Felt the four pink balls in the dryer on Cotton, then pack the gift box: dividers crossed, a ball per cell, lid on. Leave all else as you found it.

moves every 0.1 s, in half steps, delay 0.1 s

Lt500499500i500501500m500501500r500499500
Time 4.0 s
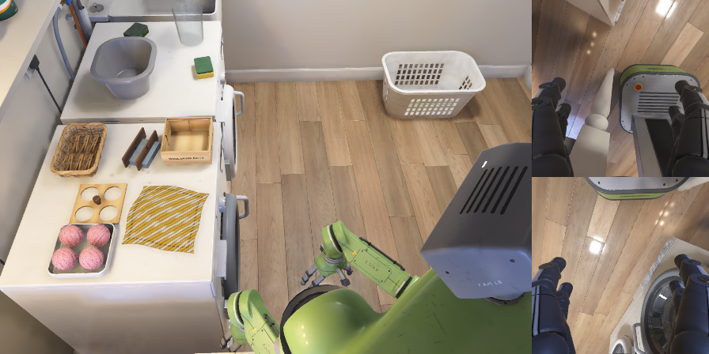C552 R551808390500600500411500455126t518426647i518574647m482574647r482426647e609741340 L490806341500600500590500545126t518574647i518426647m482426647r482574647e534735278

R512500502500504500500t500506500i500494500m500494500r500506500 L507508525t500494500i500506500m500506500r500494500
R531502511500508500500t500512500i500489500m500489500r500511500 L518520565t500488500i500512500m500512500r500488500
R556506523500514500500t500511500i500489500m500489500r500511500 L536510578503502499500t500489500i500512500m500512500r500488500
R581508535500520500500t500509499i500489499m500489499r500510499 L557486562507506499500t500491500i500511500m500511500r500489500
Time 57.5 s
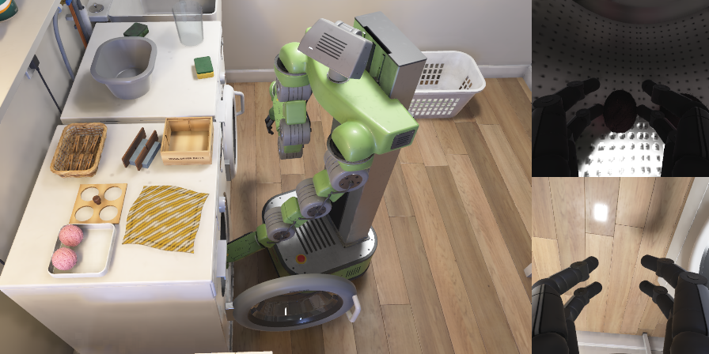C552 R517867610499600503402500481051t518467646i518533647m482533647r482467646e527813532 L414904429430572498497500600054t518535646i518465647m482470646r482530646e514807438

Lm500494500r500506501
Lm500495501
hold
hold
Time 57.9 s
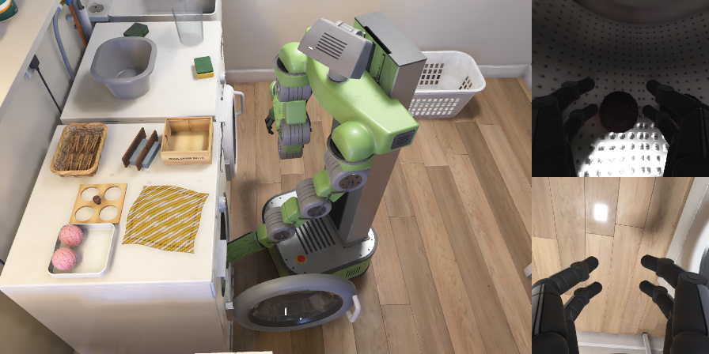C552 R517867610499600503402500481051t518467646i518533647m482533647r482467646e527813532 L414904429430572498497500600062t518538646i518461647m482461647r482539647e514807438

hold
L503480502t500506500i500495500m500495500r500506500e535522504
Re500508500 L510458503t500511500i500489500m500489500r500511500e568538509
L538442510t500511500i500489500m500489500r500512500e606552517
L565434519r500508500e625550519
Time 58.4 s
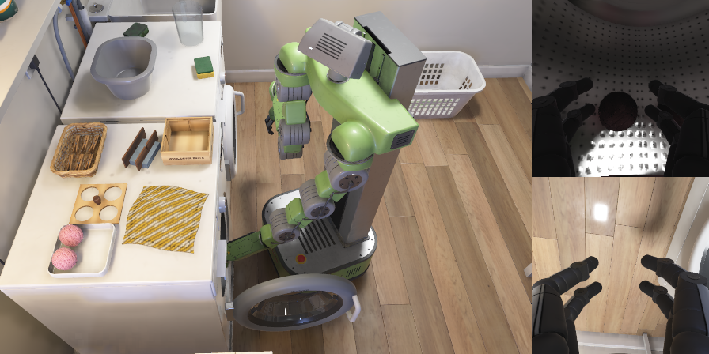C552 R517867610499600503402500481051t518467646i518533647m482533647r482467646e527814533 L415899429431572498497500600076t518546647i518454647m482454647r482546647e527814440

L588440527e633542521
L595446531e628528518
L599452533501500503500e623518515
L599448529
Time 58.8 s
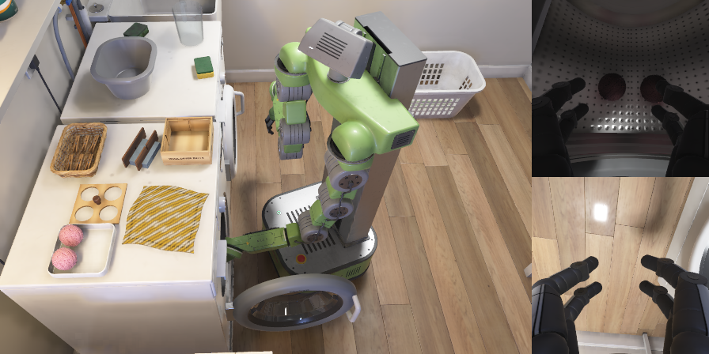C552 R517867610499600503402500481051t518467646i518533647m482533647r482467646e527814533 L431888434431572497497500600085t518550646i518450647m482450647r482551647e547820444

L598442522501500503500
L595438511500500504500
L592434497500498504500
L587428485501496503500
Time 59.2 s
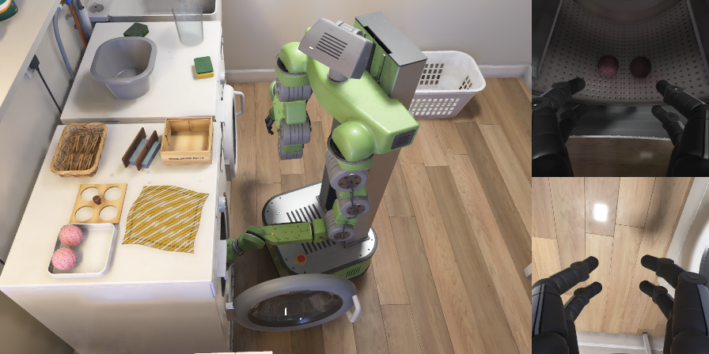C552 R517867610499600503402500481051t518467646i518533647m482533647r482467646e527814533 L454874438429570497496500600085t518550646i518450647m482449647r482551647e577819447

L581422479501494503500
L576420476499492502500
L568414477499490502500
L558408475502488501500
